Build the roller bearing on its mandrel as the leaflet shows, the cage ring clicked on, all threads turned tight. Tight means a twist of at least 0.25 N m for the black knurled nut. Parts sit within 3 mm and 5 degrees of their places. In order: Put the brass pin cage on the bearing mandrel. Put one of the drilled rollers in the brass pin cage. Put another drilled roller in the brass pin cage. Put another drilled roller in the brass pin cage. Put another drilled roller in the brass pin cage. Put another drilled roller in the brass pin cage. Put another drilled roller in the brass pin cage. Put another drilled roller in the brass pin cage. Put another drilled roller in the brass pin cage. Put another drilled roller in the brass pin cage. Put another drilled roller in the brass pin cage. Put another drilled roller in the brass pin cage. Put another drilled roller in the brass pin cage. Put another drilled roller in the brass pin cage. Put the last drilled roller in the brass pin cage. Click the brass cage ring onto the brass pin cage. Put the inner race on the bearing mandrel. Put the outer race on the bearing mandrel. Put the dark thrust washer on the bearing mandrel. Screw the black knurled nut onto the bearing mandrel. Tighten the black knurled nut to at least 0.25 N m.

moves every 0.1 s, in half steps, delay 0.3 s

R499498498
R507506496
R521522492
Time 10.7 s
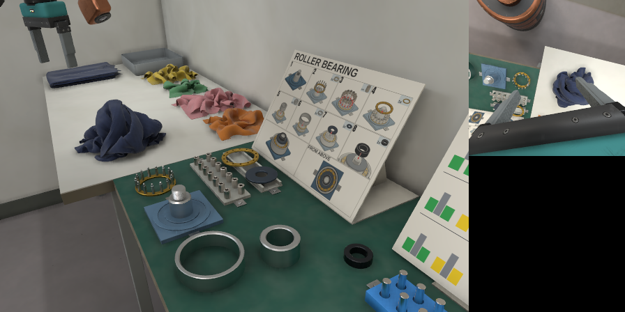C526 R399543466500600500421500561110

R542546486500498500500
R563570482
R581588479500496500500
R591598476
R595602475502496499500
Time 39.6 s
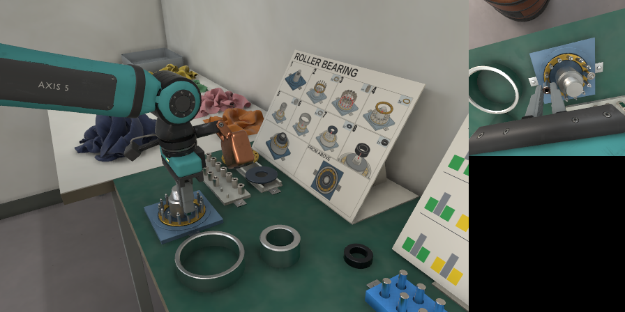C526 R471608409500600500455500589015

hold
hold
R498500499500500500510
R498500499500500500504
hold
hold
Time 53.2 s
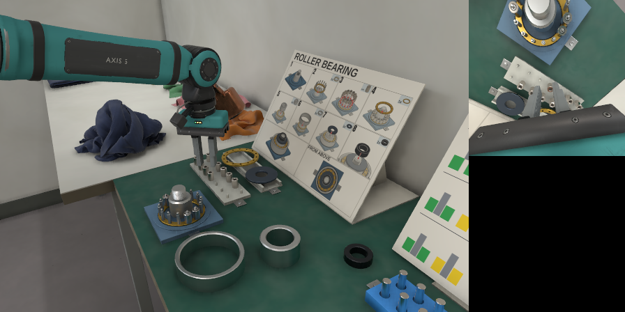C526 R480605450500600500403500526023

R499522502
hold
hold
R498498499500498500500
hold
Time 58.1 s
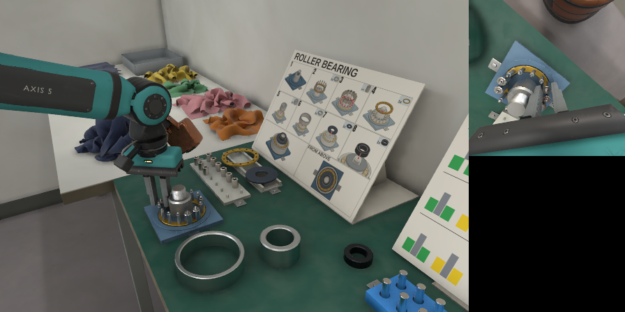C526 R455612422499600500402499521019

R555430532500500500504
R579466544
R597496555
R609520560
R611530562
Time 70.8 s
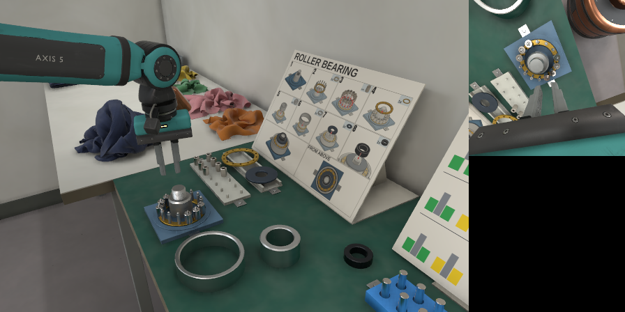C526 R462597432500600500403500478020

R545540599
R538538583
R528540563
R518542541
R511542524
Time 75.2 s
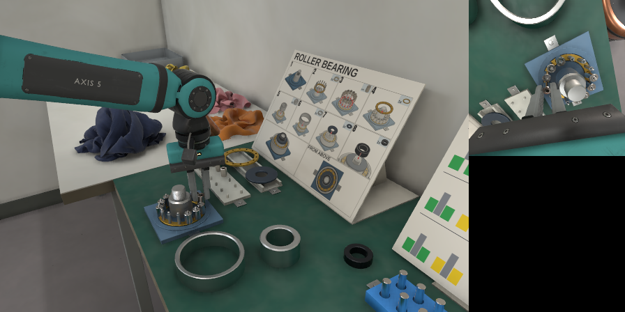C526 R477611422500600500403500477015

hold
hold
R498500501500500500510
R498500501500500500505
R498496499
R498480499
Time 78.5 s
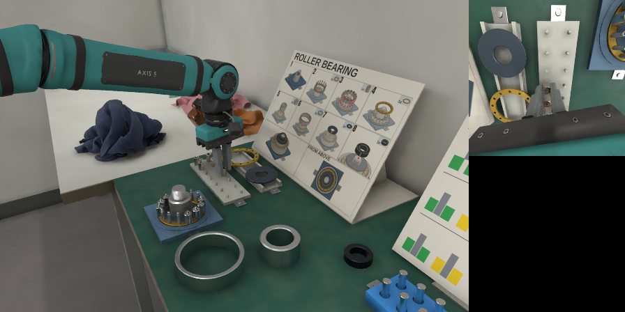C526 R488614459500600500423500436015

R436432406
R426450388
R422464379
R418472376
R417476376
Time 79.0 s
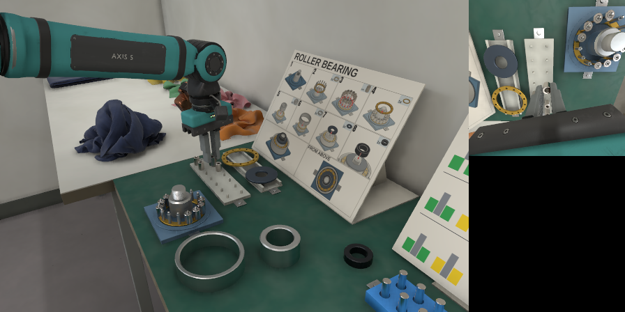C526 R481600448501600500422501437015

R417484378
R423498383
R435518404
R453538432
R472542462
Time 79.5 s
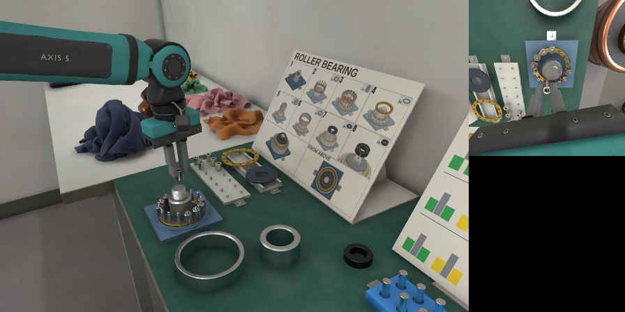C526 R465596424501600501422501437015

R487534483
R494518493
R497508497
hold
hold
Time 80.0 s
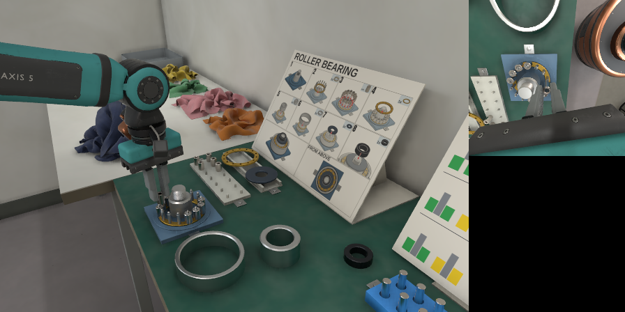C526 R458602413500600500422500437015

hold
R498510499
R498524499500498500500
R499538498
R499544498
R498540499
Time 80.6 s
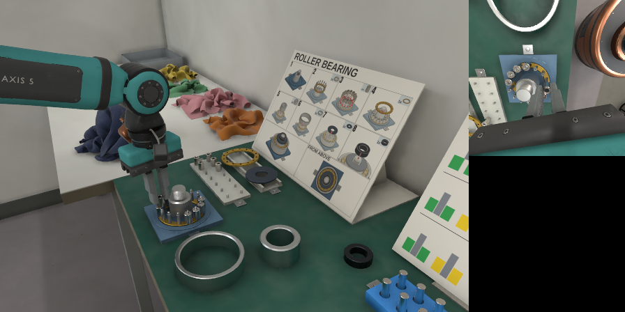C526 R457603412500600500422500437015

R498530499
R498518499
hold
hold
hold
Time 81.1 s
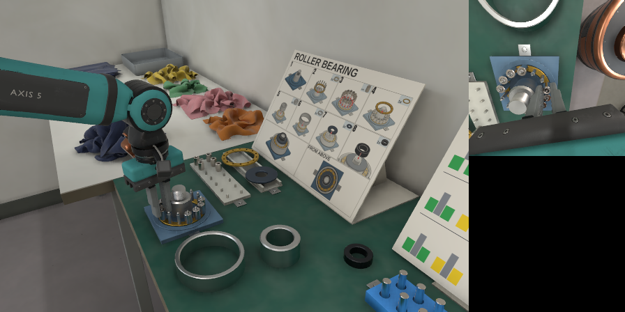C526 R457612412500600500423500436015

hold
R498498501500500500510
R498498501500500500505
R501496502
R500480500
R498460499
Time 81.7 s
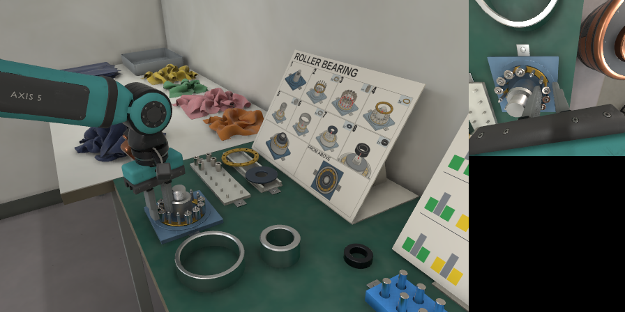C526 R457613412500600500423500436022

R502430506
R506414515
R516420535
R526444555500500500503
R538476581
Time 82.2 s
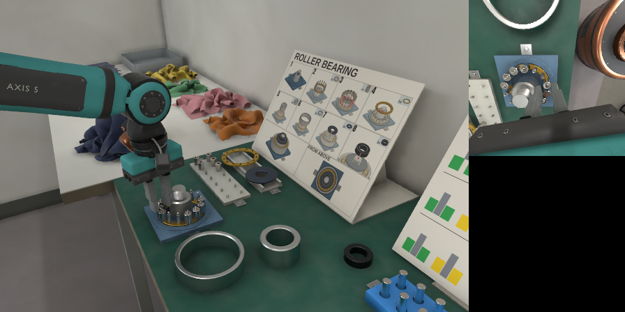C526 R458606413500600500423500436020

R549500598
R555516611
R556520615
R556522617
R556522617
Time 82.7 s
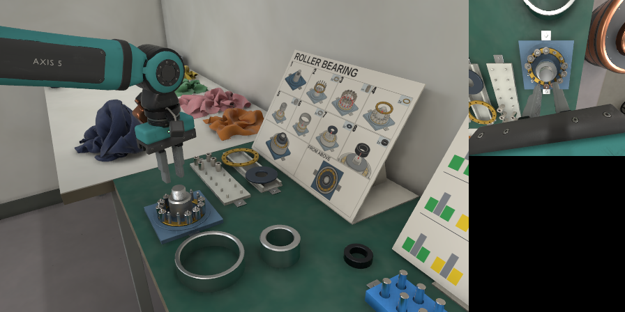C526 R465598426500600500423500436023

R557524619
R558524616
R551526606
R545530591
R531540564
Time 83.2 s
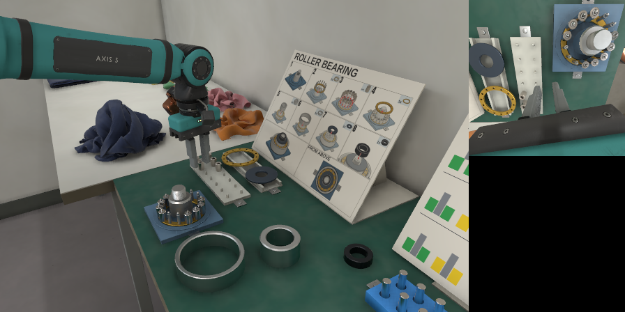C526 R477603450500600500423500437023

R520546540
R507542519
R502530508
R499518502
hold
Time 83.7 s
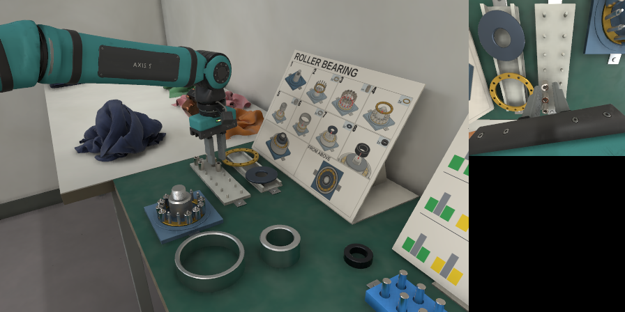C526 R484610465500600500423500436023

hold
hold
hold
R499496498500500500486
hold
hold
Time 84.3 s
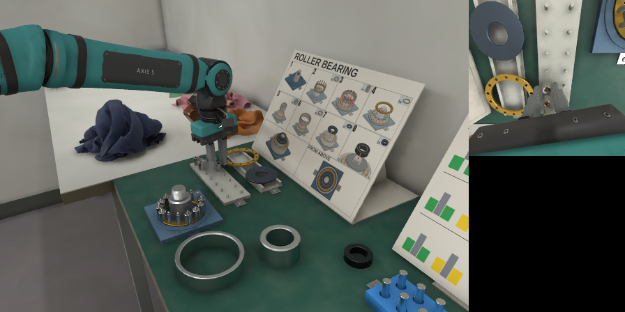C526 R484614466500600500423500436023

R498498499
R498488499
R497470497
R496448485
R489430462500502500500
R483428432
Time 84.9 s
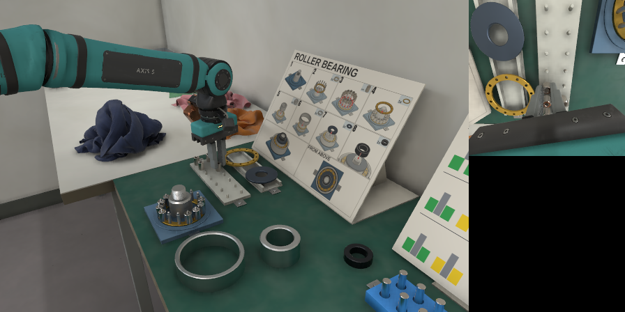C526 R484614465500600500423500436015

R474436403
R471454384
R469470371
R467482372
R470492373
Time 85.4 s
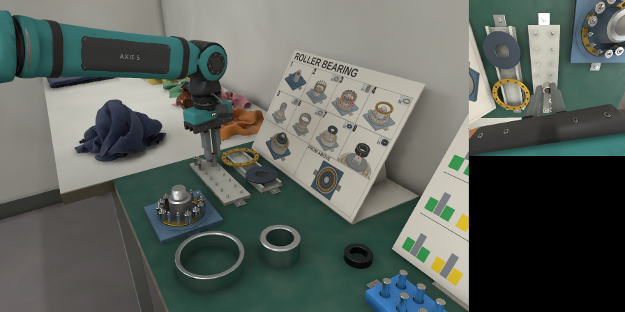C526 R482602455500600500422500437015

R473504393
R479514421
R486520452
R491518476
R495512491
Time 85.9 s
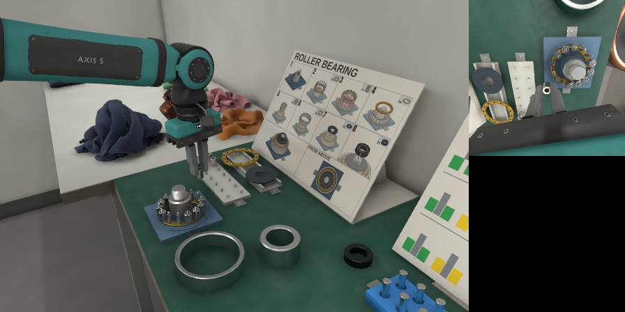C526 R476600431500600501422500437015

hold
hold
hold
hold
R498510501
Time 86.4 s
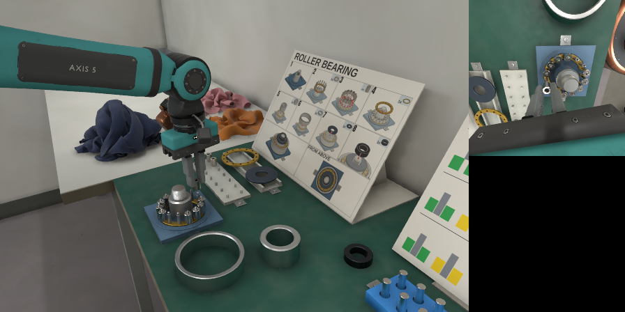C526 R475603426500600500422500437015

R498522501500498500500
R498538501
R498544501
R498540501
R498532499
hold
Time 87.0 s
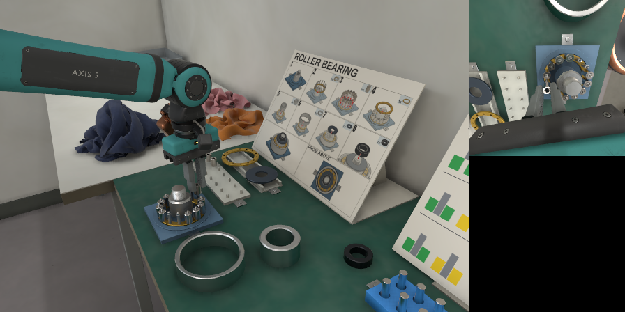C526 R475607427500600500423500436015

R498506499
hold
hold
R498498499500500500510
R498498499500500500505
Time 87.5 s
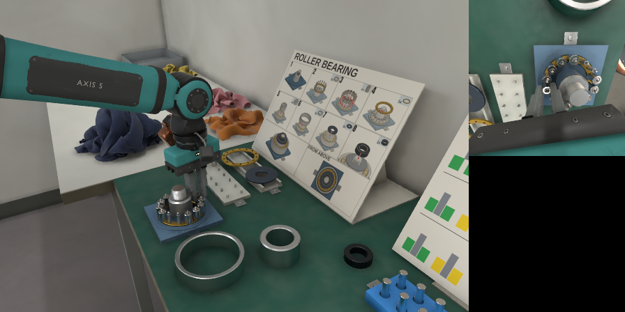C526 R475612427500600500423500436015

hold
hold
R498494501
R498482501
R499468504
R498458521500494500500
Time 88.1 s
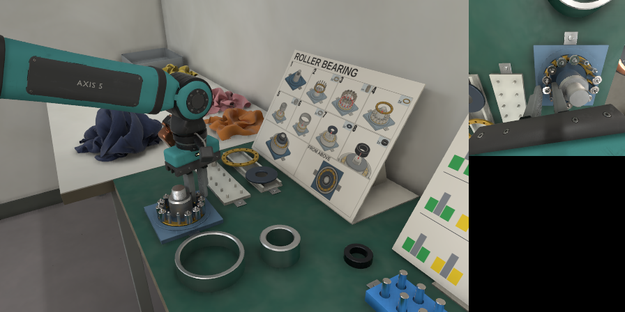C526 R475613427500600500423500436020

R498456544500486500500
R495464576500476500500
R494474602500468500503
R491484619500464500500
R491492627502462499500
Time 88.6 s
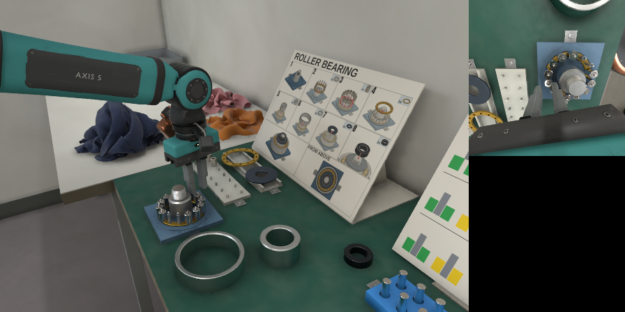C526 R475607429500600500425500434020

R490500626502462499500
R491506619502462499500
R492516602500468500500
R493522583500474500500
R495536556500482500500
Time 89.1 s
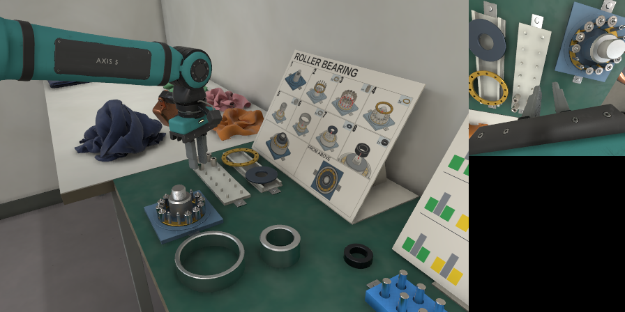C526 R474604452500600500442500418023

R495544535
R498542515
R497530505502498499500
R498516501
hold
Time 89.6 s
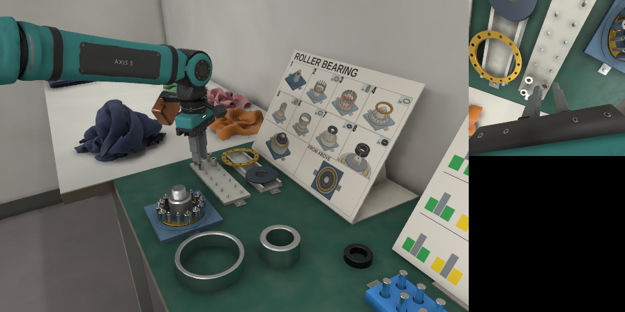C526 R473609467500600499457499410023

hold
hold
hold
hold
hold
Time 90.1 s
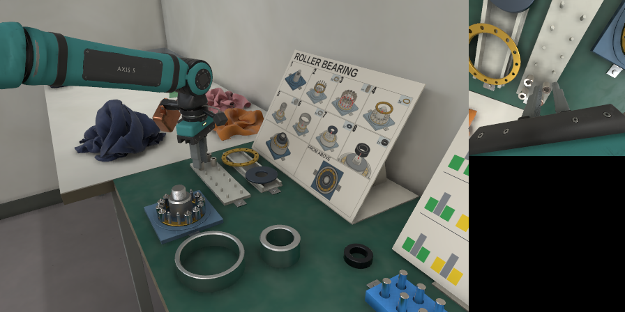C526 R473614469500600500458500409023

R499498498
hold
hold
R500496500500500500486
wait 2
R499498498
R499488496
R499470496
R495446483
